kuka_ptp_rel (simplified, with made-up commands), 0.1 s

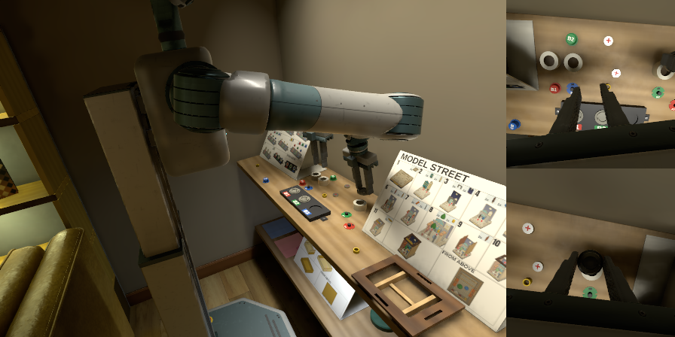R joints 76 9 -106 82 67 -67 74, 640 26 77, 18 2 -98, 11 -99 0, 47. L joints 73 42 -93 111 -112 80 -92, 557 210 138, 7 2 -100, 29 -96 0, 36. Torso joints 831. Base. Camera 21 -786 652, 21 89 -41, 95 -29 -14

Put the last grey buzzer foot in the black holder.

R: PTP_REL {A1 -0.48, A2 -0.26, A3 -0.42, A4 4.38, A5 -1.80, A6 -1.76, A7 5.25}
R: GRIP(36.9)
L: PTP_REL {A1 0.34, A2 -0.03, A3 0.18, A4 -0.89, A5 0.51, A6 0.03, A7 -0.94}
